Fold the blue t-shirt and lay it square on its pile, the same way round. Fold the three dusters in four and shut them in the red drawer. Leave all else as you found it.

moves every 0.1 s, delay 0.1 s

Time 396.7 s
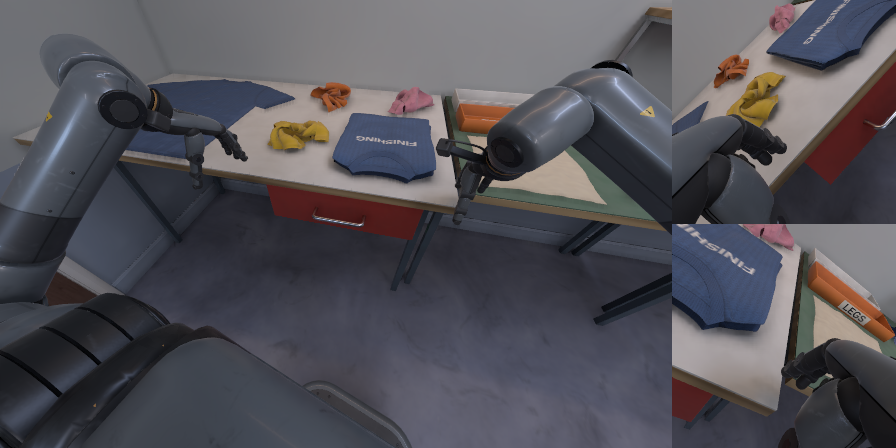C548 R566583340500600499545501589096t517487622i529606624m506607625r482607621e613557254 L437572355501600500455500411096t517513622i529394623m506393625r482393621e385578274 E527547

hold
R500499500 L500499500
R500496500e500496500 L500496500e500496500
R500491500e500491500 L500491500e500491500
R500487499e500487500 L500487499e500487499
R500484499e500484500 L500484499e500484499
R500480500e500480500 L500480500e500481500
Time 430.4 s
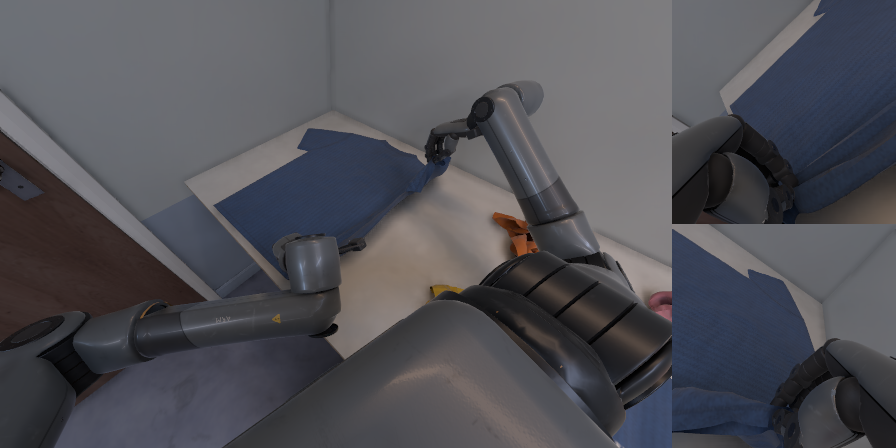C552 R569601389500600499445501584000t518548619i525560625m506557624r487552621e601590289 L480621313500600500558500418000t518451619i525440625m506443624r487448621e410585260 E469552

R479488521501492500500 L492495508
R478489522501492500500 L491495509
R478492522500493500500 L490497509
R479494521500493500500 L491498509
R487496513 L494499506
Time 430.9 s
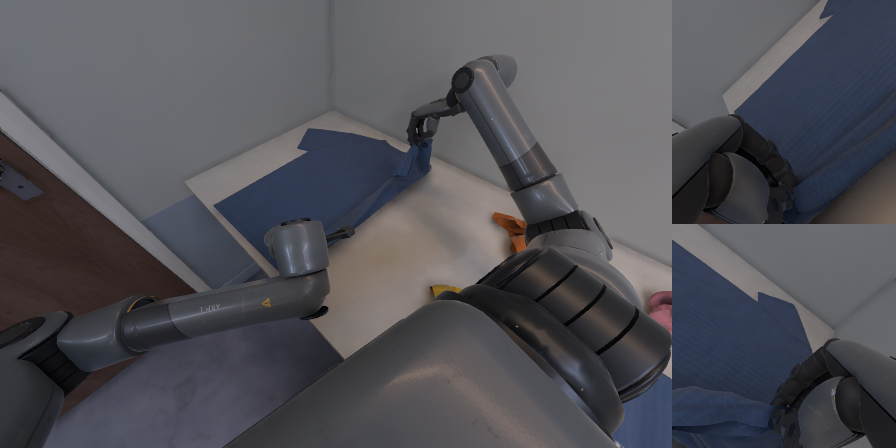C552 R558596400501600499434501575000t518548619i525560625m506557624r487552621e597582304 L475619317500600500558500418000t518451619i525440625m506443624r487448621e407583259 E469552

hold
R500500499501500501500
hold
hold
hold
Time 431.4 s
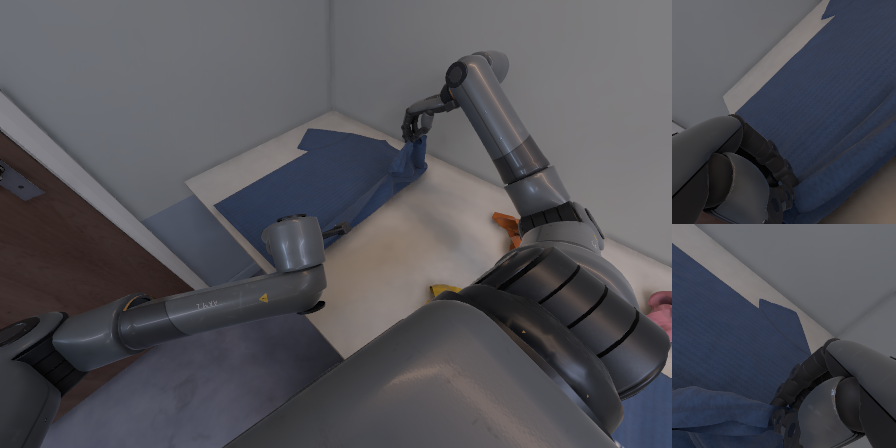C552 R555595403500600500432500573000t518548619i525560625m506557624r487552621e595581308 L474619319500600500558500418000t518451619i525440625m506443624r487448621e406583259 E469552

hold
hold
hold
hold
hold
R492504508498499498500 L497501503496499497500
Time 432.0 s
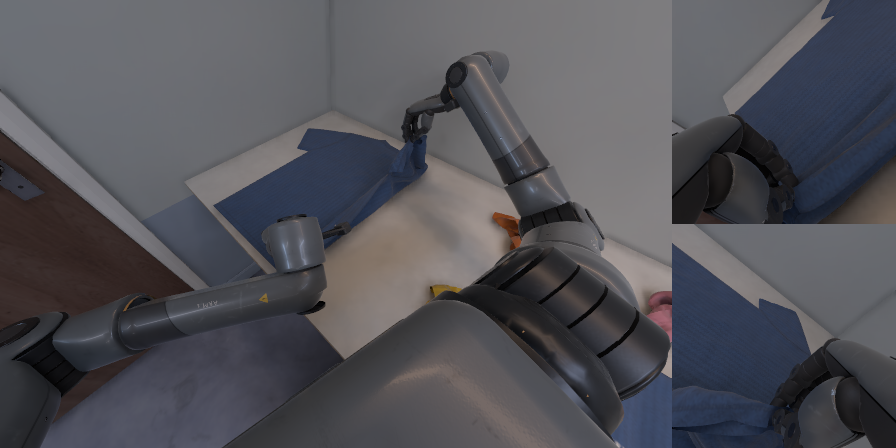C552 R555595403500600500432500573000t518548619i525560625m506557624r487552621e595581307 L474619318500600500558500418000t518451619i525440625m506443624r487448621e407583259 E469552

R483508517497498497500 L494502506492499494500e496499497
R479510521497498497500 L491503509490499492500
R480513519497498497500 L491504509490499493500
R482514517497497497500 L493505507491499493500
R483514517497497497500 L494505506491499493500
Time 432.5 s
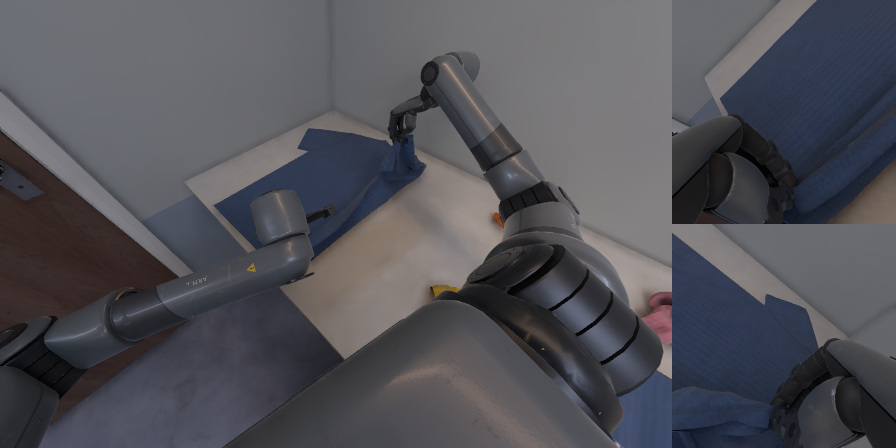C552 R546601412506600494429509570000t518548619i525560625m506557624r487552621e586577318 L471621322512598483558479421000t518451619i525440625m506443624r487448621e406583258 E469552

R483515516498498497500 L493505506491499493500
R483517515498498497500 L494506506491499493500
R484519514497497497500 L494507505491499493500
R486520514497497497500 L495507505491499493500
R486522514498497497500 L495508505491498493500
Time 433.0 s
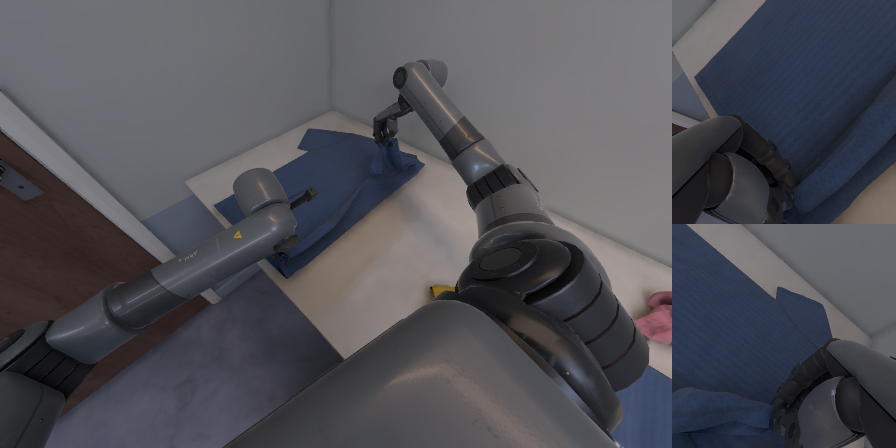C552 R538611420513599488426517565000t518548619i525560625m506557624r487552621e573576327 L468624324525591467556459428000t518451619i525440625m506443624r487448621e406585257 E469552

R486524513498497497500 L495509505491498493500
R487526512498497497500 L496509504492498493500
R488527512498498497500 L496510504492499493500
R488529511498498497500i498477490 L496511503491499492500
R489529510498497497500 L497511503491498493500
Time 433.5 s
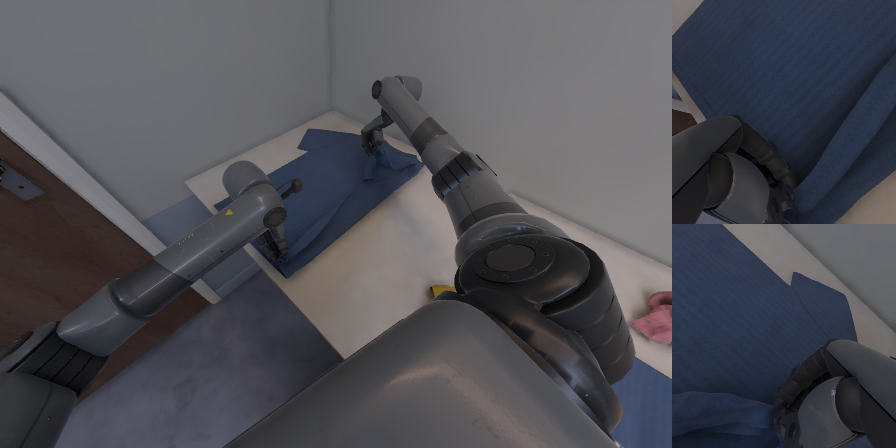C552 R531625427518597485424524561000t518548619i525560625m506557624r487552621e556573334 L466629326538580454551440438000t517451619i525440625m506443624r487448621e408587257 E469552

R493518505 L498507502495499496500
R498505502
hold
hold
hold
